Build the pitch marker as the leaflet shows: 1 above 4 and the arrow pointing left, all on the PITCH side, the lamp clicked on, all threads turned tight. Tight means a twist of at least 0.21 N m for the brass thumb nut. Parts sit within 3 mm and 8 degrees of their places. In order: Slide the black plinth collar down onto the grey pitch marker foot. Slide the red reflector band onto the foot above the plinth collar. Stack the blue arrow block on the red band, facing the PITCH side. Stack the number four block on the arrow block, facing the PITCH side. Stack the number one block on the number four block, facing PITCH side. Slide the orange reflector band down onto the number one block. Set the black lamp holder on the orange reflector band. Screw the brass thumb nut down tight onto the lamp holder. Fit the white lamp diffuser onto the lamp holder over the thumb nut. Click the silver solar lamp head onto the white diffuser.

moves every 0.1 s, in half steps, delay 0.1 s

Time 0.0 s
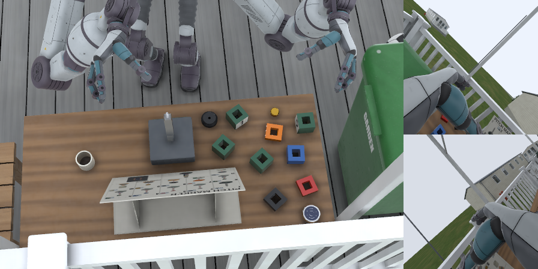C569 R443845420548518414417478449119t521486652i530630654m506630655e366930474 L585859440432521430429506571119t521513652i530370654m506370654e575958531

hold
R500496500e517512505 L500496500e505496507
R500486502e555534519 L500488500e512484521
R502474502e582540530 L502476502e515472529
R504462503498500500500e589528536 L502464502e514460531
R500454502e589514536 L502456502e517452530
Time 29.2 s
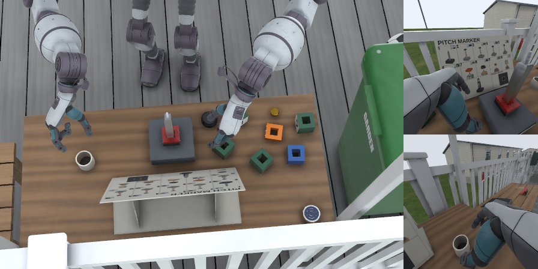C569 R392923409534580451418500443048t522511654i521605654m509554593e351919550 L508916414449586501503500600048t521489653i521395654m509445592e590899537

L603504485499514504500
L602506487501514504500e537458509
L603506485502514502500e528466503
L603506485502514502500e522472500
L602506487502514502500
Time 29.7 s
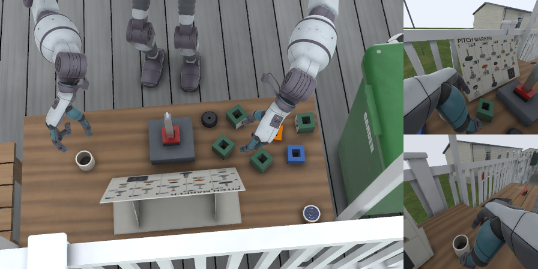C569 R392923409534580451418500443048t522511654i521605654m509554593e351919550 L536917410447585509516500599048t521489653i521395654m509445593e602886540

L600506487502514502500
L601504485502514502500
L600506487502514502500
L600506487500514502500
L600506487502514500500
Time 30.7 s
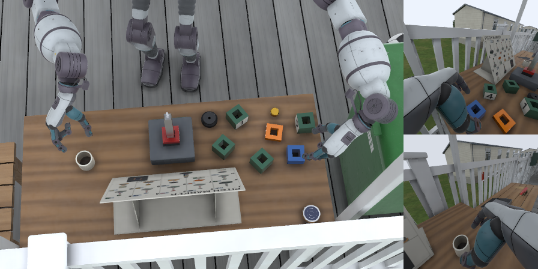C569 R392923409534581451418500443048t522511654i521605654m509554593e351919550 L589920404447582523541501591048t521489653i521395654m509445593e604877524

L521502496
hold
L500500500
hold
hold
hold
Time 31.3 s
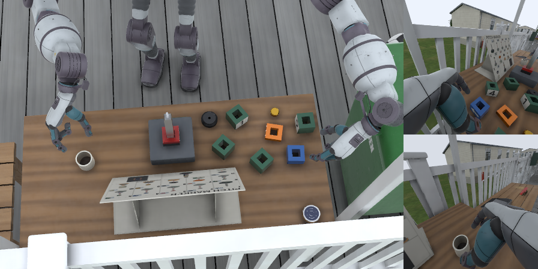C569 R392923409534581451418500443048t522511654i521605654m509554593e351919550 L593920403448582525543500590048t521489653i521395654m509445593e603875519

L496500497498506498500
L493500496498512498500
L487502493496522497500
L484502489497528495500
L482502486497532495500
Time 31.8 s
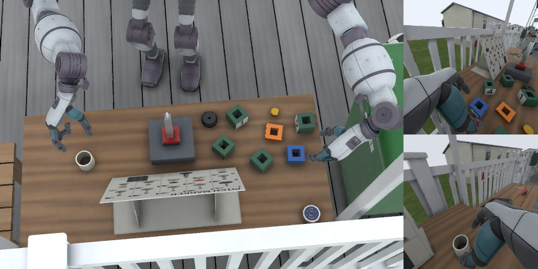C569 R392923409534581451418500443048t522511654i521605654m509554593e351919550 L591920402453583529554501584048t521489653i521395654m509445593e602875515

L482500488495534495500
L480500488495536495500
L480502490495536493500
L480502488495536495500
L482500488497534495500
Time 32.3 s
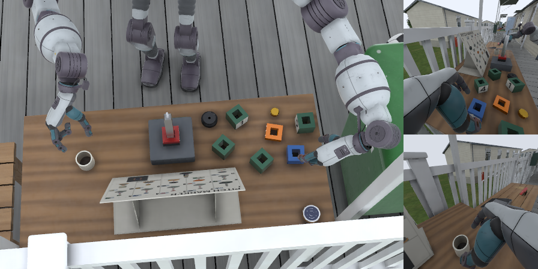C569 R392923409534581451418500443048t522511654i521605654m509554593e351919550 L587921400468587538578501563048t521489653i521395654m509445593e595872500

L480500490497534495500
L482500490494536497500
L480500490494536497500
L480500490494534497500
L482500490494534497500
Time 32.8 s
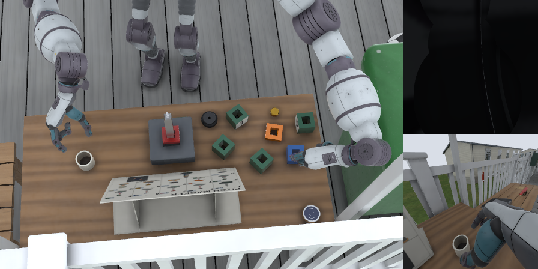C569 R392923409534581451418500443048t522511654i521605654m509554593e351919550 L582921397484590541594501534048t521489653i521395654m509445593e587868486

L482502490494534497500
L481502492494534497500
L481502492494532499500
L487500493494524499500
L491500496496516497500
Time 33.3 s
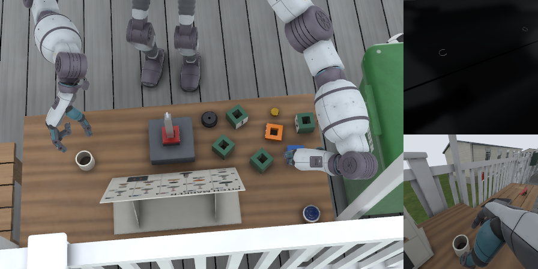C569 R392923409534581451418500443048t522511654i521605654m509554593e351919550 L578922395497592538600501504048t521489653i521395654m509445593e580865477

hold
L498500500500504500500
hold
hold
L502500502500498500500e508494502
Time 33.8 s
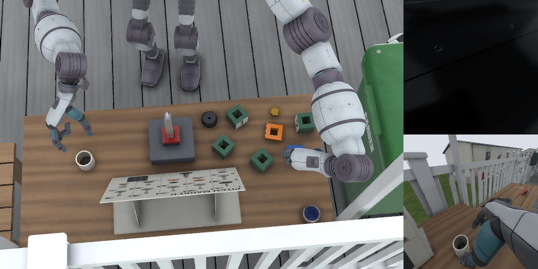C569 R392923409534581451418500443048t522511654i521605654m509554593e351919550 L577922394501593537600500498048t521489653i521395654m509445593e579865475

L504500503e511492504
L504500503502498500500e507494504
Le502500500
hold
hold
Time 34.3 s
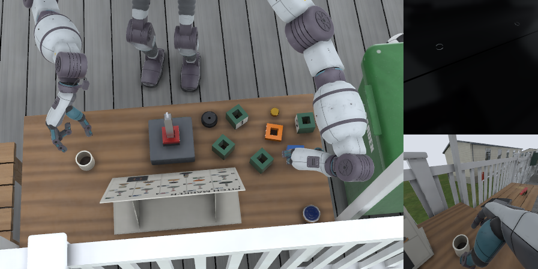C569 R392923409534581451418500443048t522511654i521605654m509554593e351919550 L578922395500592538600500500048t521489653i521395654m509445593e580864476

hold
hold
hold
L502500500
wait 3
L498500500498500500500
hold
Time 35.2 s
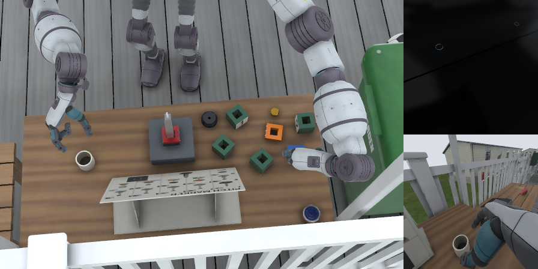C569 R392923409534581451418500443048t522511654i521605654m509554593e351919550 L578922395500593538600500500048t521489653i521395654m509445593e580864476

hold
hold
L500500500500502500500
hold
L498498500
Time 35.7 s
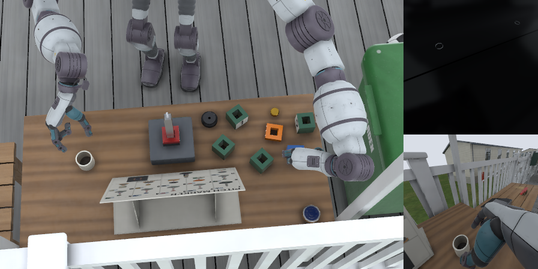C569 R392923409534581451418500443048t522511654i521605654m509554593e351919550 L578922395500593537600500499048t521489653i521395654m509445593e580864476

hold
hold
L502502500
L502502500500498500500
hold
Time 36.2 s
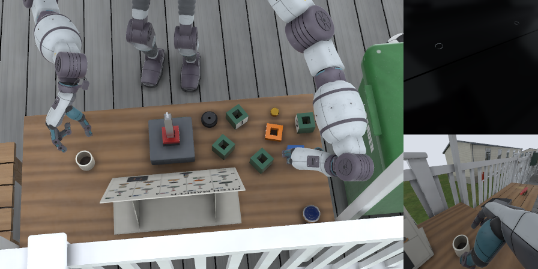C569 R392923409534581451418500443048t522511654i521605654m509554593e351919550 L578922395500593537600500499048t521489653i521395654m509445593e580864476

hold
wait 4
L500500502500502500500
hold
L498500500
hold
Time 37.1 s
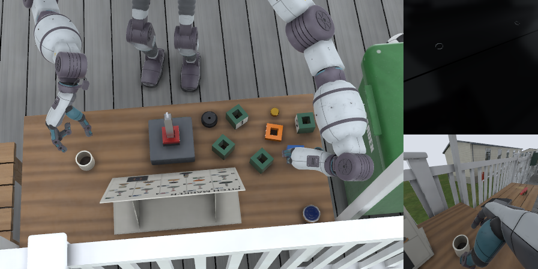C569 R392923409534581451418500443048t522511654i521605654m509554593e351919550 L578922395500593537600500499048t521489653i521395654m509445593e581864477

hold
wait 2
Le509482498
Le516472499
Le518470500
L502502500e516476499
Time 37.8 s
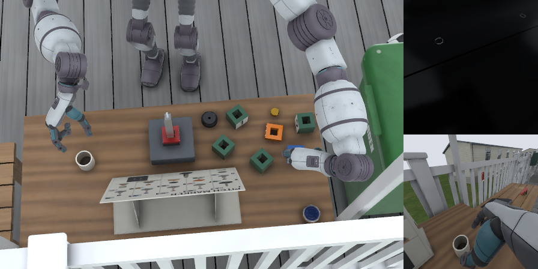C569 R392923409534580451418500443048t522511654i521605654m509554593e351919550 L578922395501593537600500498048t521489653i521395654m509445593e582861476

L502498498500500500500e515474499
Le513474498
Le513474498
Le511474498
Le511474498
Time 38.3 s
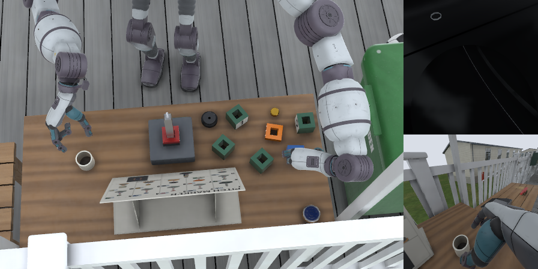C569 R392923409534581451418500443048t522511654i521605654m509554593e351919550 L578922395501593538600500498048t521489653i521395654m509445593e586854476

Le509472498
L502500500e507472497
Le505476497
hold
hold
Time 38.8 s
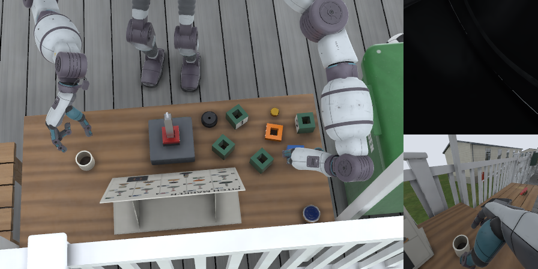C569 R392923409534581451418500443048t522511654i521605654m509554593e351919550 L578922395501593538600500498048t521489653i521395654m509445593e588847474

hold
L504500501500494500500
L506500501502486500500
L507500504504476501500
L509502506504470503500
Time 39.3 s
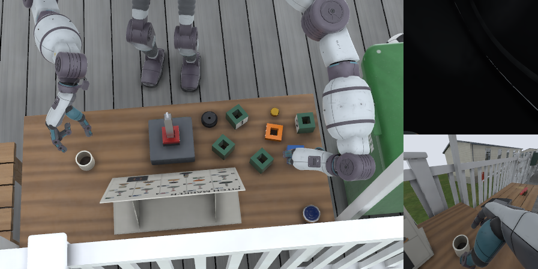C569 R392923409534581451418500443048t522511654i521605654m509554593e351919550 L578922395499592539600500503048t521489653i521395654m509445593e589847476

L513504507504466503500
L513504507504464503500
L511502506504464503500
L513502507504464503500e537492542
L515502507504464503500e537488542
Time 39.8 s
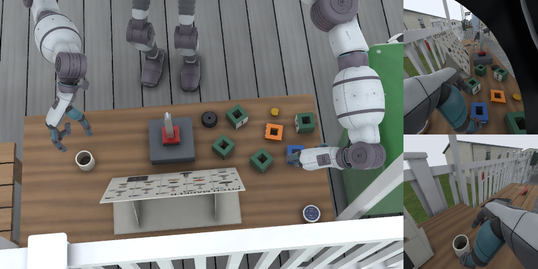C569 R392923409534581451418500443048t522511654i521605654m509554593e351919550 L580923397485590540594501534048t521489653i521395654m509445593e597847485

L513502507504464503500
L513504509504464503500
L513502509504464503500
L515504509503462505500
L513502507503462505500
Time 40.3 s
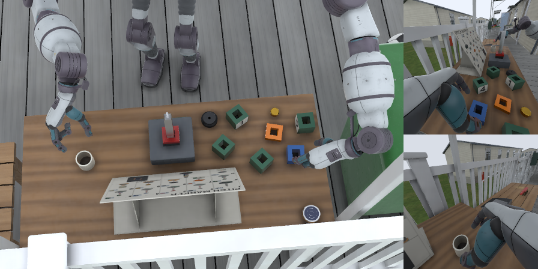C569 R392923409534580451418500443048t522511654i521605654m509554593e351919550 L583923398471588537578500563048t521489653i521395654m509445593e606845496

L513502509501464504500
L513502509501464504500
L513504509501464504500
L513502509501464504500
L512504511501464506500
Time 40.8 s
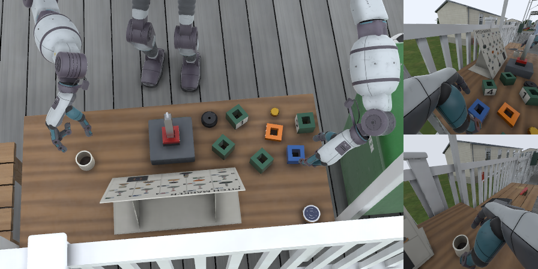C569 R392923409534580451418500443048t522511654i521605654m509554593e351919550 L586924400456586527553500585048t521489653i521395654m509445593e615841510

L512504511501464506500
L512504511501464504500
L512502511501464504500
L510502510501464504500
L508502510499468504500
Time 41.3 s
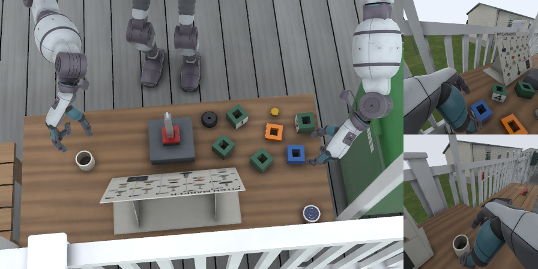C569 R392923409534580451418500443048t522511654i521605654m509554593e351919550 L589924402445583512521500598048t521489653i521395654m509445593e621833521

L507502507499474504500
L505502505500482502500
hold
L502500500500498500500
hold
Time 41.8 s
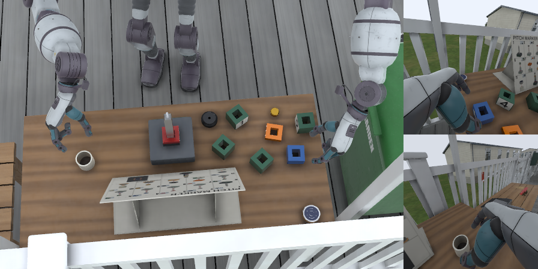C569 R392923409534581451418500443048t522511654i521605654m509554593e351919550 L590924403442581501501500600048t521489653i521395654m509445593e623828527

hold
L490514500
L478530500
L467544500e493518482
L464550499500500502500
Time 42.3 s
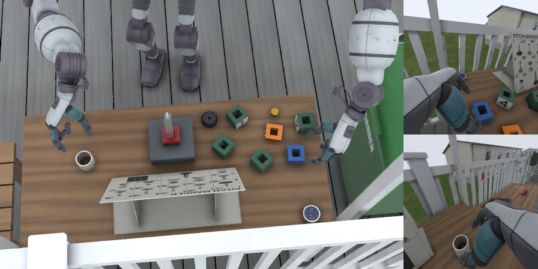C569 R392923409534581451418500443048t522511654i521605654m509554593e351919550 L588928403442581501501500600048t521489653i521395654m509445593e623830526

L462548499
L467546502t500498500i500502500
L477532502t500495500i500506500
L485520501t500491500i500509500
Lt500489500i500510500
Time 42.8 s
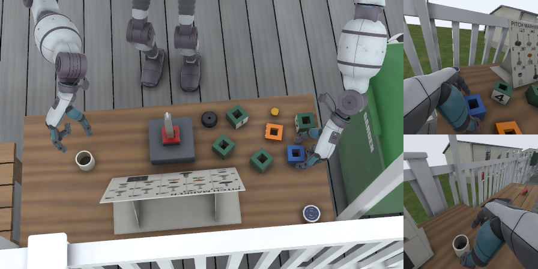C569 R392923409534581451418500443048t522511654i521605654m509554593e351919550 L579940403441581501501500600045t522487653i521397654m509445593e621836523

L498502500500500498500t500489500i501510500e501506506
Lt500499500i500503500
L500502502500500500500t501488498i502514498m500500497
L500500500t502475494i504527494m500501496
Lt503468492i505532492m500501496
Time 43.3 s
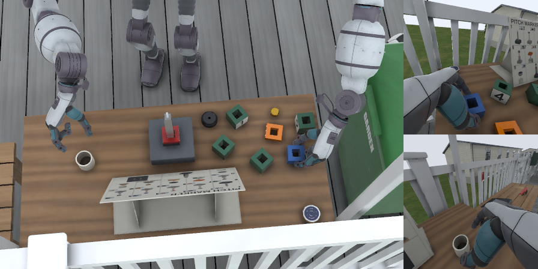C569 R392923409534581451418500443048t522511654i521605654m509554593e351919550 L579940403442581501501500600032t521478653i522406655m509445592e621837523

Lm500500496
Lt503467492i505534491m500500496
Lm500500496
Lm500500496
Le500510510
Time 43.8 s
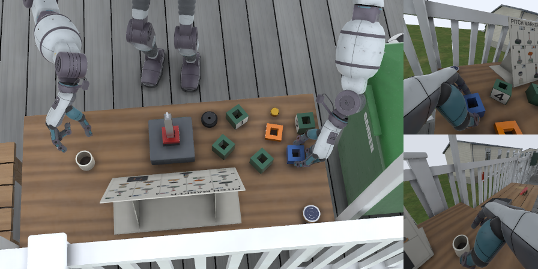C569 R392923409534581451418500443048t522511654i521605654m509554593e351919550 L578941403441581501501500600030t522477653i522407654m509446585e621837523

Lt502468492i504532492m500500496
Le499516514
Lt502470492i504531492m500499497
Lt503470493e498522510
Lt503471493i505530493e498524512
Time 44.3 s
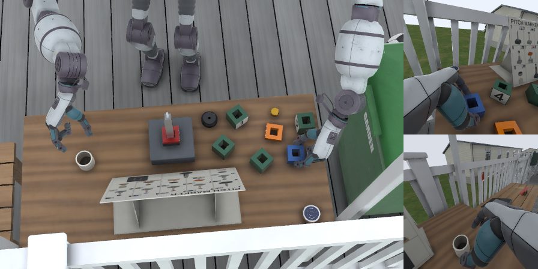C569 R392923409534581451418500443048t522511654i521605654m509554593e351919550 L578940403441581501501500600030t521477653i522407654m509445580e620841525

Lm500499499e497522514
Le498520512
Le498522512
Le498522512
L498500500t502472494i503529493e495524513
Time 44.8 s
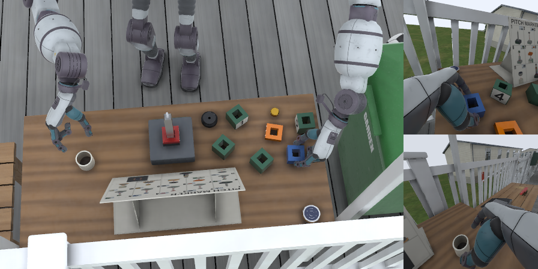C569 R392923409534581451418500443048t522511654i521605654m509554593e351919550 L579940403442581501501500600031t522477653i523407655m509444578e620847529

Le495524515
Le493528515
Le493532515
L500502500e491534515
Le489536514
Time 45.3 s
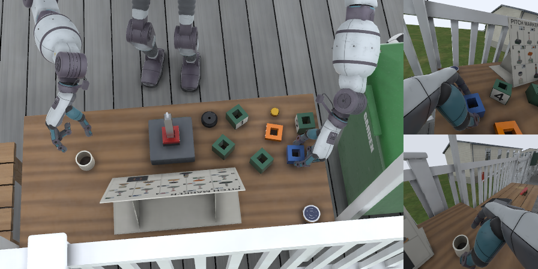C569 R392923409534580451418500443048t522511654i521605654m509554593e351919550 L578940402441581500501500600031t522477653i522407654m509444578e618854532

Le489536516
Le487540516
Le485542515
Le481544515
Le479546514
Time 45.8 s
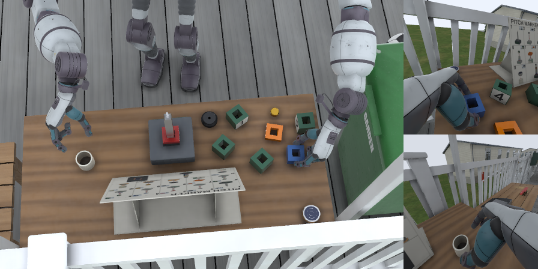C569 R392923409534581451418500443048t522511654i521605654m509554593e351919550 L579940403442581500501500600031t522477653i522407654m509444578e615864537

L498502500e475548511
Le473550511
Le471550511
Le470552508
Le466552506
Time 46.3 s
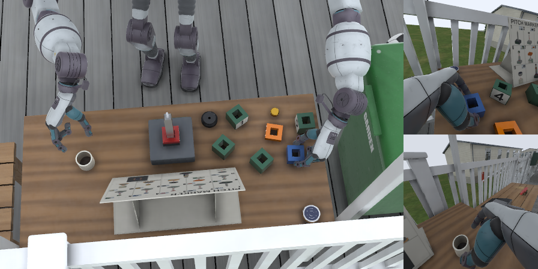C569 R392923409534581451418500443048t522511654i521605654m509554593e351919550 L579940403441581500501500600031t522477653i522407654m509444578e608877540

L498502500e463552503
Le459550500
Le458550498
L498502500e456550495
Le454550493
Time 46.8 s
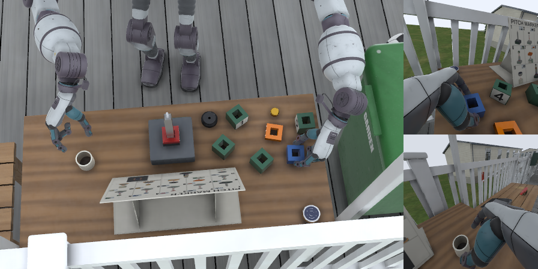C569 R392923409534581451418500443048t522511654i521605654m509554593e351919550 L579940403441581500501500600031t522477653i522407654m509444578e598891541

L496502499502500500500e453546489
Le452544486
Le450542484
L498486500
L496466499500500500500e496502497
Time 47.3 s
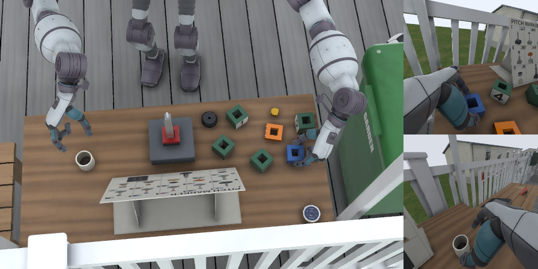C569 R392923409534581451418500443048t522511654i521605654m509554593e351919550 L579940403441581500500500600031t522477653i522407654m509444578e585904538

L487444504500494500500
L465436512500486500500
L441436519500476500500
L424444526500468500500e474530560
L415450530500464500500e458540557
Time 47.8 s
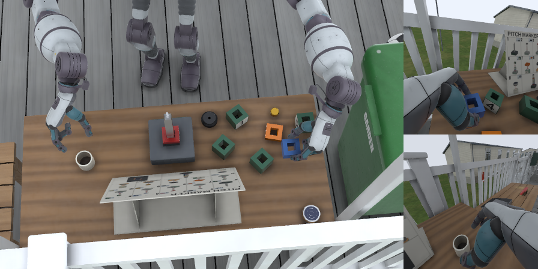C569 R392923409534581451418500443048t522511654i521605654m509554593e351919550 L571927405442581494490500599031t522477653i522407654m509444578e585905545

L411452529500462500500e448542547
L411452529500462500500e440542535
L411452529500464500500e431546521
L411452529500464500500
L409452527500464500500
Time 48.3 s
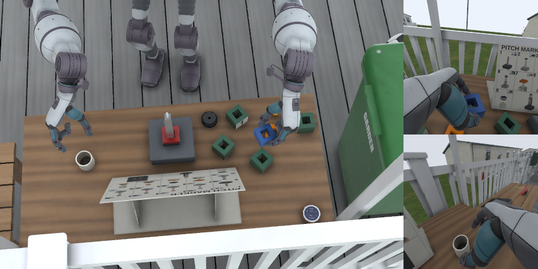C569 R392923409534581451418500443048t522511654i521605654m509554593e351919550 L546912413448581472452500588031t522477653i522407654m509444578e565920557

L409452527500464500500
L409452527502464498500
L409452527502462498500
L407452527502462498500
L405452526502464498500
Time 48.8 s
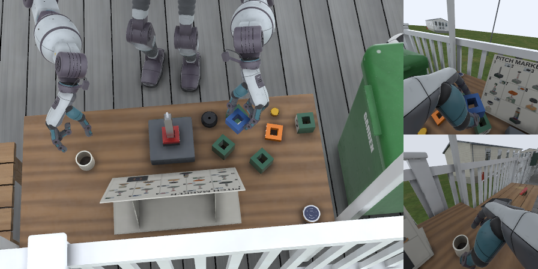C569 R392923409534581451418500443048t522511654i521605654m509554593e351919550 L525900420460581456427500568031t522477653i522407654m509444578e545928552

L405452526502464498500
L405454526502464498500e397506433
L405454526504464499500e400498429
L414456524504468499500e406492431
L423462520502472498500e412490438
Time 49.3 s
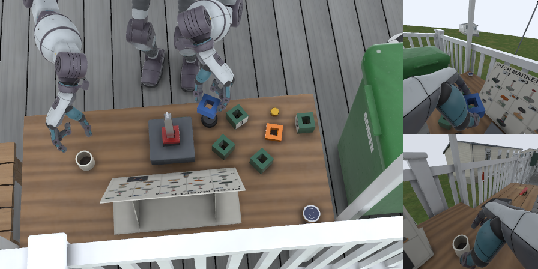C569 R392923409534581451418500443048t522511654i521605654m509554593e351919550 L502887428477580445407500538031t522477653i522407654m509444578e517932537

L426466516502474498500e384488459
L423462518504472499500e339480481
L417460520504470499500e319468497
L417460520502470498500e336460507
L423464518502472498500e360456509
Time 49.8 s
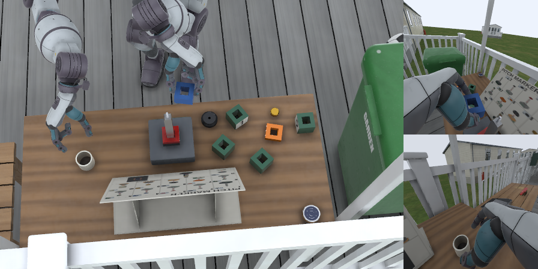C569 R392923409534581451418500443048t522511654i521605654m509554593e351919550 L483876433493581441401499510031t522477653i522407654m509444578e481927530

L440470513502478498500e396462508
L458480508502486498500e432472505
L475490503500494498500e463486503
L490498500500498498500e487496502
hold
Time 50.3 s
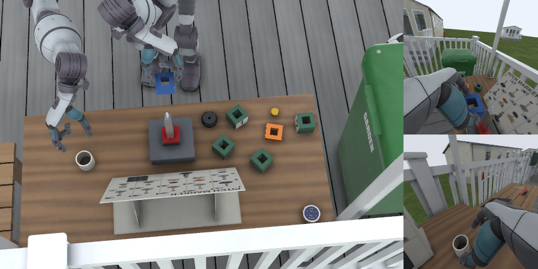C569 R392923409534581451418500443048t522511654i521605654m509554593e351919550 L470869437504581441400500492031t522477653i522407654m509444578e456919532

hold
hold
hold
L498500500
hold
hold
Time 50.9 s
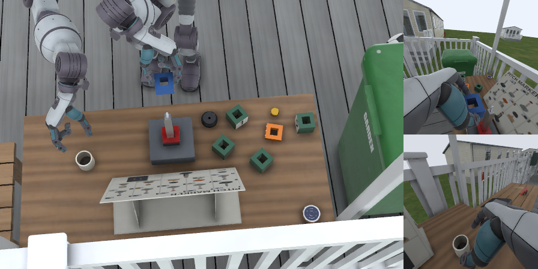C569 R392923409534581451418500443048t522511654i521605654m509554593e351919550 L470869437505581442400500492031t522477653i522407654m509444578e456919532

L502502480e505498485
L504506458e510496467
L505508432e521494447
L508510418e529492434
L508520426e537498446
